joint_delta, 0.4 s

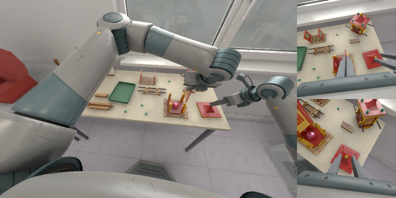R joints 28 52 -13 127 -116 98 13, 553 -334 91, 40 23 -89, 49 -87 0, 40. L joints 102 -4 -93 106 -109 95 112, 545 -148 195, 53 2 -85, 4 -100 0, 3. Torso joints 598. Base. Camera 131 9 569, 63 10 -77, 15 -99 0

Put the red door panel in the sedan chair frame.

R500500500500500500500500 L490498491502489496505497 B500500500
